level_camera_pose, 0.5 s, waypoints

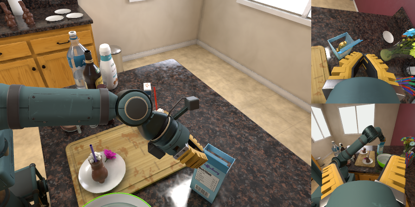R -648 214 75, 79 7 62, 62 -10 -78, 87. L 104 393 268, 75 64 -13, 5 -26 -97, 0. Camera 689, 1 66 75, 100 -2 0
R338553269579507562562490422087 L526598317575564487505474403000

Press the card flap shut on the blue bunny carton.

L534607315575564486505474404000
